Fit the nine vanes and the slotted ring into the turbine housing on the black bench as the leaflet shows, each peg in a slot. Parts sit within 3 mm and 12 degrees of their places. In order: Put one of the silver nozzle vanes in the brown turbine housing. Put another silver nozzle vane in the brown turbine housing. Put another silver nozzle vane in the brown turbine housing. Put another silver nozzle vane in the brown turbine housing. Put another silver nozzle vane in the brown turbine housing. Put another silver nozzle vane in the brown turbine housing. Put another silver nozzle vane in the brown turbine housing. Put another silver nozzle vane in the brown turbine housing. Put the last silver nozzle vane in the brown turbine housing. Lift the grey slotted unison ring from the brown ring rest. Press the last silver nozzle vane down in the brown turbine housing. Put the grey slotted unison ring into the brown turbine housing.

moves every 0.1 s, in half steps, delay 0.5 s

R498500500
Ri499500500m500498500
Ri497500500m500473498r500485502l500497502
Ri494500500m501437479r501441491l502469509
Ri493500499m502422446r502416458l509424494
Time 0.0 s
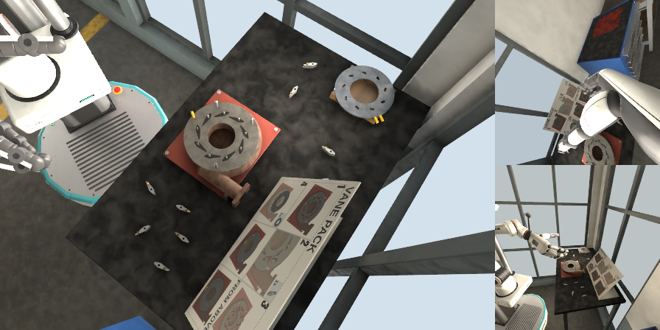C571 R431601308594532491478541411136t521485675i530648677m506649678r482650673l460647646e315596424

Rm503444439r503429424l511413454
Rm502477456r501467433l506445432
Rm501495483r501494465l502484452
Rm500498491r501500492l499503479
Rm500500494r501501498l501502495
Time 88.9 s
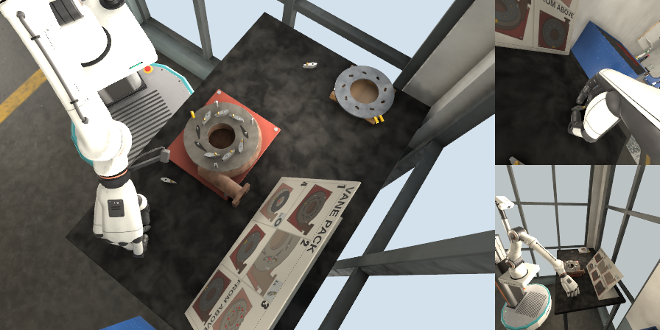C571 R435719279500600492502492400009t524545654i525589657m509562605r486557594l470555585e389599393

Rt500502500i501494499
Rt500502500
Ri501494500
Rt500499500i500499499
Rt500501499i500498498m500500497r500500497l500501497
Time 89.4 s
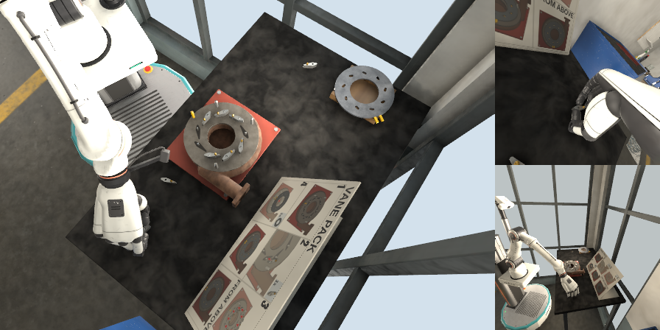C571 R435719279500600492502492400003t524549654i525584657m509562605r486557594l470555585e389599393

Rt501504498i501496497m500500495r500500496l501500496
Rr500500496l501501496
Rt501505499i501495498m500500495r500500496l501501496
Rm500500496r500500496l501501496
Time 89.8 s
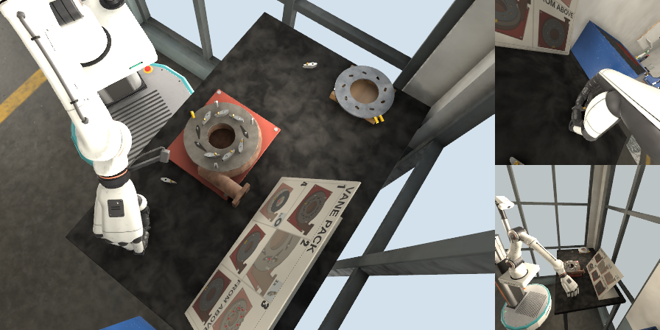C571 R435719279500600492502492400000t524550654i526580657m509562605r486557594l470555585e389599393

Rm500500496r500501496
Rm500500496r500501496l500501497
Rm500500496r500501496l500501497
R500494502m500500496r499501496l500501497
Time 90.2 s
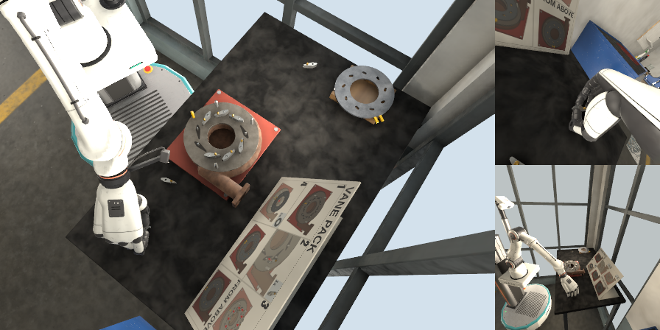C571 R435719279500600492502492400000t525551653i527579656m509562600r486557589l470556580e389599393

R500482500m500500496r499501497l500501497
R501462504500498500500
R504444511500494500500t500505498i500494498m500501497r500502498l500501498
R511436527500484500500
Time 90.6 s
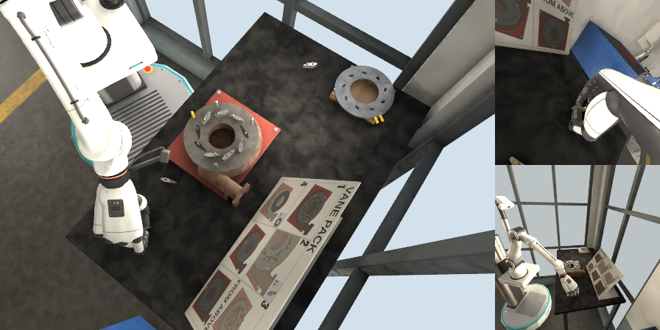C571 R435719279500600492502492400000t525551653i526579656m509562594r486558583l470558575e389599393

R523440547500472500500
R529452559500466500500m500501500r499502499
R531466561502466500500
R531478559502466500500
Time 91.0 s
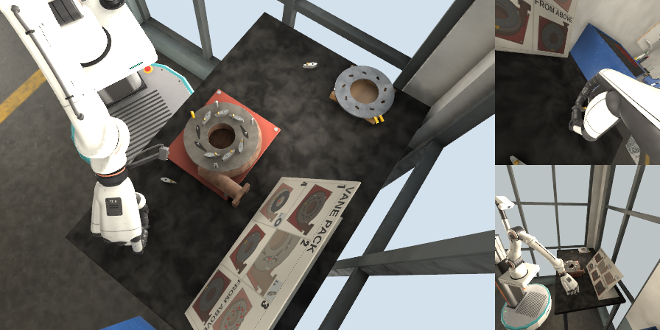C571 R435712280500600492504492400000t525551654i526579656m509562590r486559581l469559573e387597396

R530484557502466498500
R526488556504468499500
R526490554504470499500
R528492554502470498500
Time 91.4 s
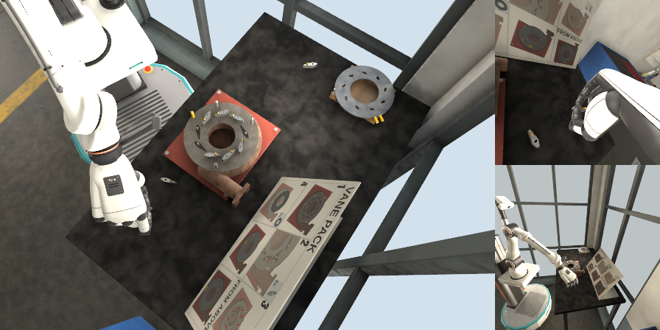C571 R441702292501600492527492404000t525551654i526579657m509564589r485561579l469559572e382593408

R528494556502468498500
R529494559502466498500
R531494561502464498500
R532496563504464499500
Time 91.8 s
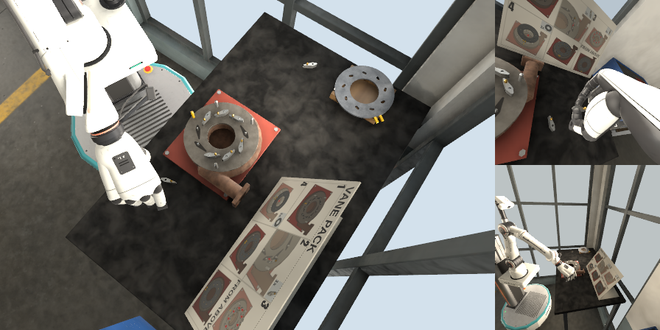C571 R449699306503600493552493415000t525551654i526579657m509564589r485561579l469559572e379591415

R532498563504464499500
R532500565503462496500
R534500566503462496500
R533498562502464498500
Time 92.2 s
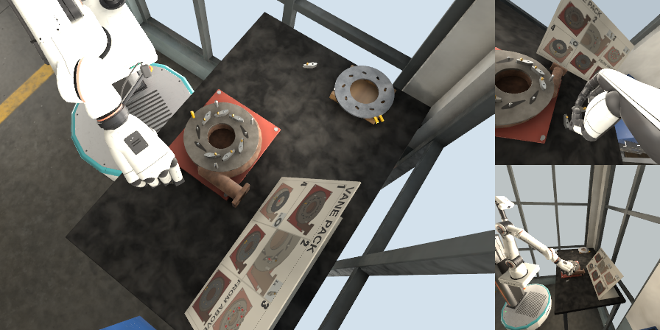C571 R454698317504600494571493430000t525551654i526579657m509564589r485561579l469559572e376590420

R531500561502464498500
R526502552503470496500
R520504541503476496500
R513504529502482498500
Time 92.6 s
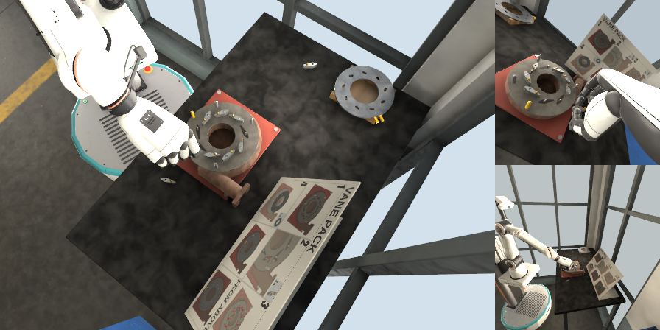C571 R462697332506600496587492452000t525551654i526579657m509564589r485561579l469559572e375590422

R507504518
R502502509502496498500
hold
hold
